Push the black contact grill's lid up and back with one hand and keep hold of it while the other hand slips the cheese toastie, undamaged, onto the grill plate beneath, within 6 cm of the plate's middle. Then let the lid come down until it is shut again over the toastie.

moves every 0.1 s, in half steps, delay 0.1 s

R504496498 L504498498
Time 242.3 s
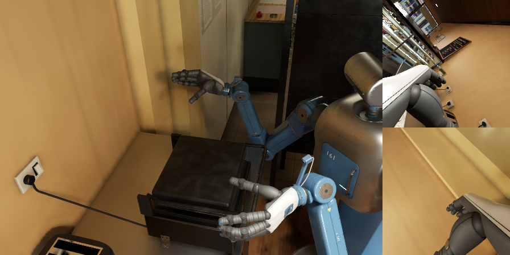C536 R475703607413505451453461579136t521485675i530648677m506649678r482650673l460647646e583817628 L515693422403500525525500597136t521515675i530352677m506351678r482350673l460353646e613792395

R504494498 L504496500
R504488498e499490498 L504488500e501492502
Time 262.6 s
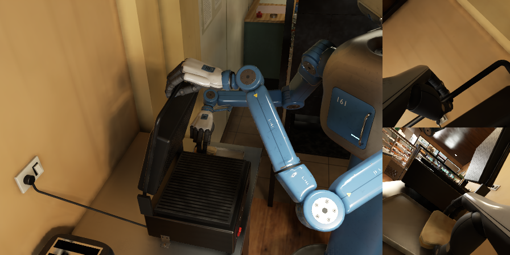C536 R497789600485587454476451416081t521514677i534616678m509616678r486557591l470556582e617751642 L474651514429568521565574481000t521444676i529430677m506434675r482430673l461420655e578698416

R508466518449498513500i500499500
R508466518447498514500
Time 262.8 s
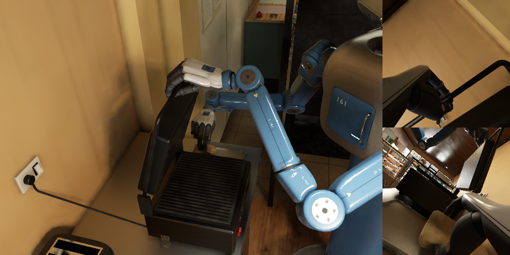C536 R497785602481576438479435427081t521514677i534616678m509616678r486557591l470556582e617754638 L474651514429568521565574481000t521444676i529430677m506434675r482430673l461420655e578698416

R510466519449500513500
R514458513449500513500
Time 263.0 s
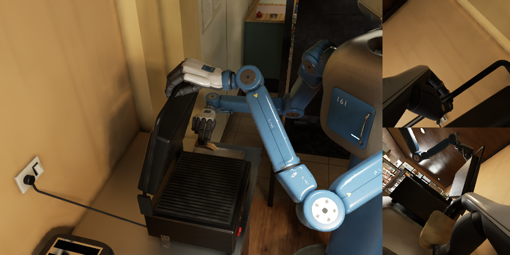C536 R497781603477562425483422440081t521514677i534616678m509616678r486557591l470556582e615758633 L474651514429568521565574481000t521444676i529430677m506434675r482430673l461420655e578698416

R519446505454500513500
R529428486465504510500
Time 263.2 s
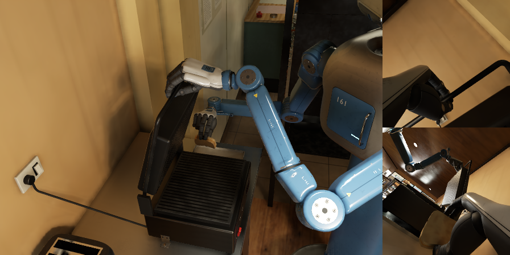C536 R498776604473546416487411455081t521514677i534616678m509616678r486557591l470556582e614760628 L474651514429568520565574481000t521444676i529430677m506434675r482430673l461420655e578698416

R539412468480506504500 L507486497
R545402457490508502500e561512476
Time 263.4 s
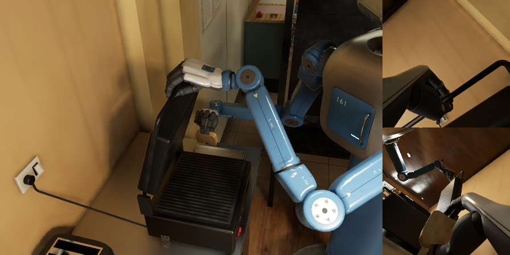C536 R501768602470536412489407465081t521514677i534616678m509616678r486557591l470556582e619763623 L474651514429568521565574481000t521444676i529430677m506434675r482430673l461420655e578698416

R546402454496508502500
R544404455498508501500
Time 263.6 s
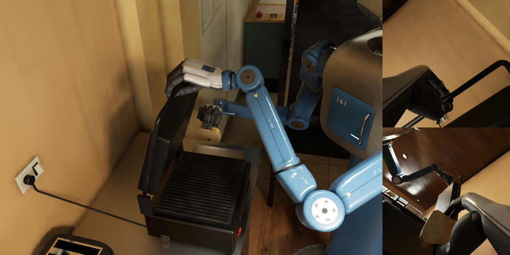C536 R505758598467535412488406467081t521514677i534616678m509616678r486557591l470556582e627763622 L474651514429568521565574481000t521444676i529430677m506434675r482430673l461420655e578698416

R542408456498508501500
R537420460496506502500
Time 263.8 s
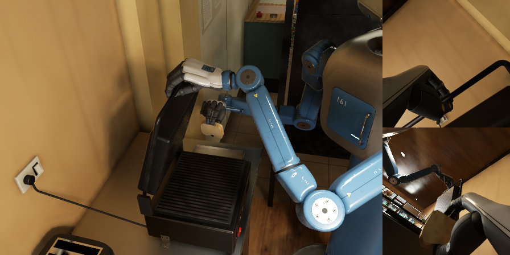C536 R509749593465536414487407467081t521514677i534616678m509616678r486557591l470556582e633763620 L474651514429568520565574481000t521444676i529430677m506434675r482430673l461420655e578698416

R530434470496506502500
R521454478496504502500
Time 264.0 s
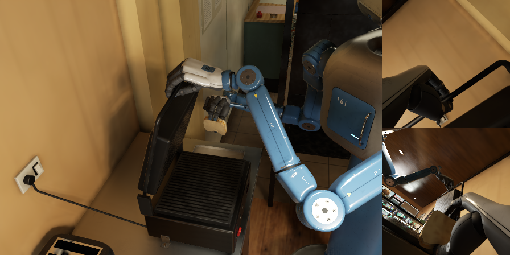C536 R512741590462536414486407467081t521514677i534616678m509616678r486557591l470556582e637764618 L474651514429568521565574481000t521444676i529430677m506434675r482430673l461420655e578698416

R517470484496502502500e508500494
R509484492
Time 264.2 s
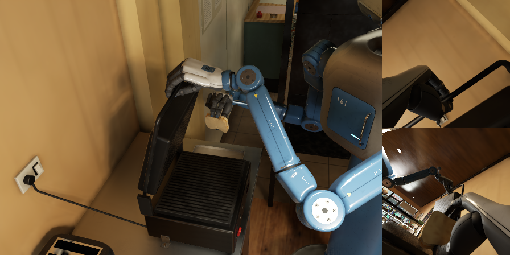C536 R513737588461535415486406468081t521514677i534616678m509616678r486557591l470556582e639764617 L474651514429567521565574481000t521444676i529430677m506434675r482430673l461420655e578698416

R507492497
hold
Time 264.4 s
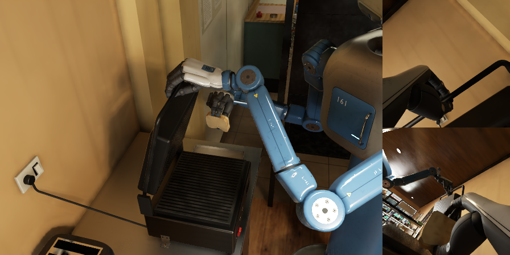C536 R514736587461535415486406468081t521514677i534616678m509616678r486557591l470556582e639763617 L474651514429567520565574481000t521444676i529430677m506434675r482430673l461420655e578698416

hold
hold
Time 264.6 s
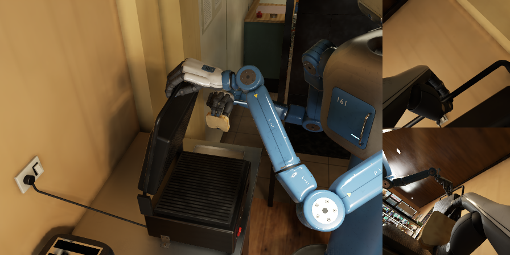C536 R514736587461534415486406469081t521514677i534616678m509616678r486557591l470556582e639764617 L474651514429567521565574481000t521444676i529430677m506434675r482430673l461420655e578698416

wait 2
R506498499
hold
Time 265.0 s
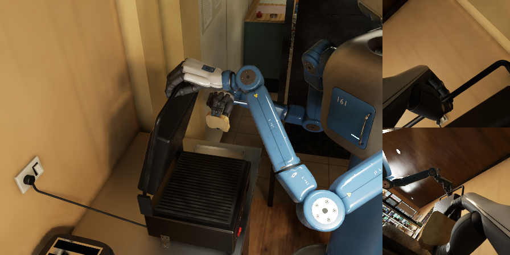C536 R514736587461534415486406469081t521514677i534616678m509616678r486557591l470556582e639764617 L474651514429567521565574481000t521444676i529430677m506434675r482430673l461420655e578698416

hold
hold
R504496490
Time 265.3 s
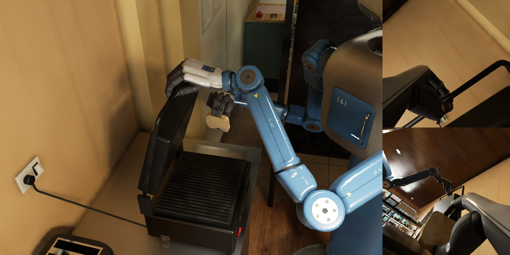C536 R514736587461534415486406469081t521514677i534616678m509616678r486557591l470556582e640764617 L474651514429567521565574481000t521444676i529430677m506434675r482430673l461420655e578698416

R501496478500502500500
R500498459500504500500
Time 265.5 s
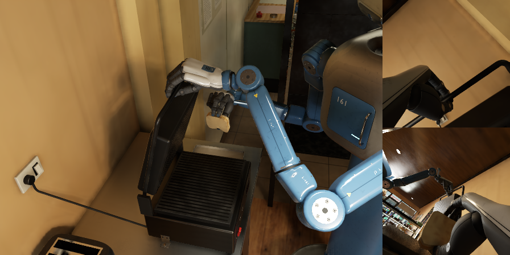C536 R514736585461534415486406469081t521514677i534616678m509616678r486557591l470556582e640764616 L474651514429567520565574481000t521444676i529430677m506434675r482430673l461420655e578698416

R499498442500506500500
R497498421500508500500e516506480
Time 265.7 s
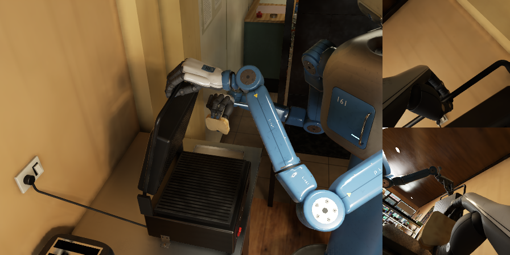C536 R513737579459534415485406469081t521514677i534616678m509616678r486557591l470556582e641765612 L474651514429567520565574481000t521444676i529430677m506434675r482430673l461420655e578698416

R494498405500508500500e526488515
R495500398501510502500e529476542
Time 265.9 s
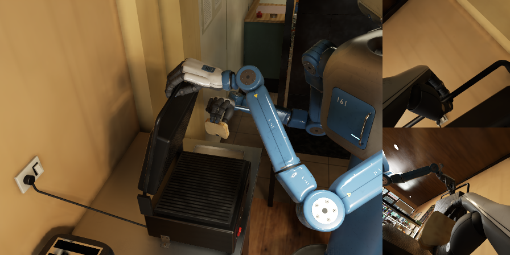C536 R511737570457535417484406469081t521514677i534616678m509616678r486557591l470556582e644764613 L474651514429567521565574481000t521444676i529430677m506434675r482430673l461420655e578698416

R495500396501512502500e522472551
R494500394500512500500e509484531
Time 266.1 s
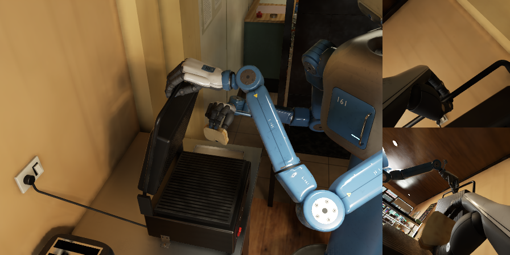C536 R510737559454535418483406469081t521514677i534616678m509616678r486557591l470556582e647761619 L474651514429567520565574481000t521444676i529430677m506434675r482430673l461420655e578698416

R493498392500510500500e496494515
R495500391501510502500e486502504
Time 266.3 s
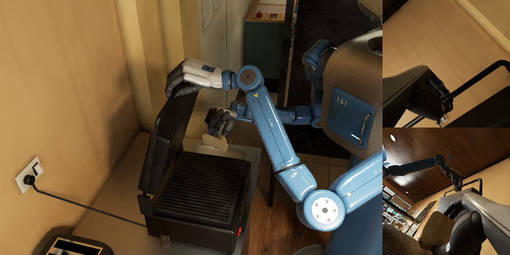C536 R508737548452536420481407470081t521514677i534616678m509616678r486557591l470556582e647760621 L474651514429567520565574481000t521444676i529430677m506434675r482430673l461420655e578698416

R496500393501512502500e484510487
R495500396501512502500e482520468
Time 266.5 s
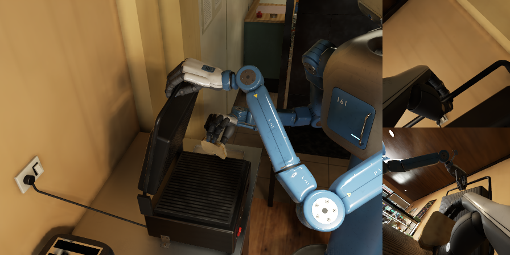C536 R507738537449536422480407470081t521514677i534616678m509616678r486557591l470556582e646761620 L474651514429567520565574481000t521444676i529430677m506434675r482430673l461420655e578698416

R495498402500510500500e479522461
R497498423498508501500e480520463
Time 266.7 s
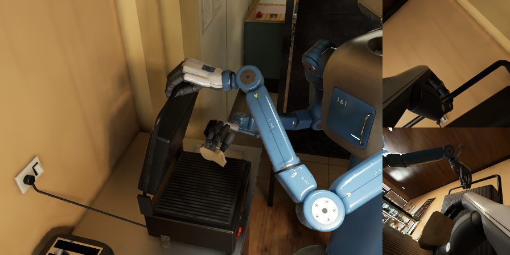C536 R505738526446536424479407470081t521514677i534616678m509616678r486557591l470556582e644763617 L474651514429567520565574481000t521444676i529430677m506434675r482430673l461420655e578698416

R499498446502504499500e484516468
R498506460512502493500e467504503
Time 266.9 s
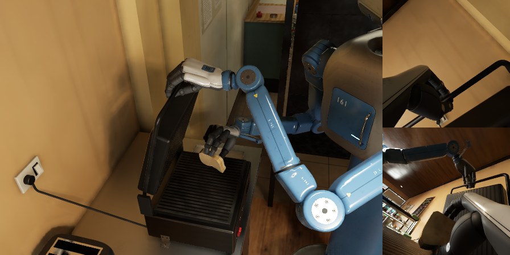C536 R505739520445537425478407471081t521514677i534616678m509616678r486557591l470556582e643764613 L474651514429567521565574481000t521444676i529430677m506434675r482430673l461420655e578698416

R494512461520500487500e442488553
R495512472524500485500e423472589
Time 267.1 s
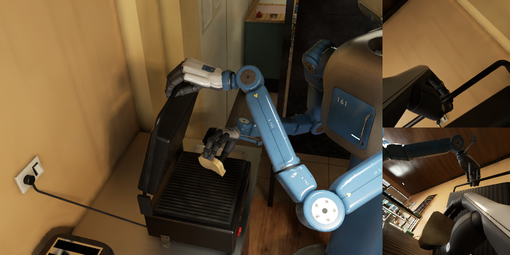C536 R504741516447544428474410464081t521514677i534616678m509616678r486557591l470556582e638763618 L474651514429567520565574481000t521444676i529430677m506434675r482430673l461420655e578698416

R497506482524500485500e428476570
R498502486524500485500e444494526
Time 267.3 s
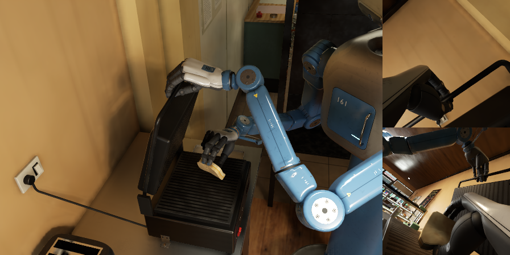C536 R503743515450553432469415457081t521514677i534616678m509616678r486557591l470556582e631760626 L474651514429567520565574481000t521444676i529430677m506434675r482430673l461420655e578698416

R497504484522500484500e456512484
R495506483525500483500
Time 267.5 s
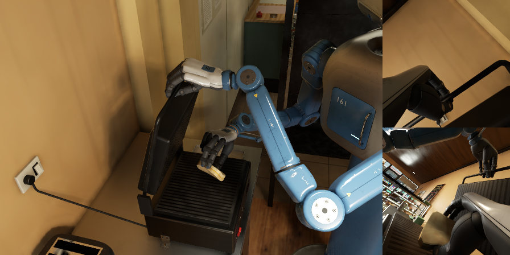C536 R502744513454562436464421450081t521514677i534616678m509616678r486557591l470556582e627762625 L474651514429567520565574481000t521444676i529430677m506434675r482430673l461420655e578698416

R492510482534500477500e425520462
R489514479544500470500i500499500e380504488
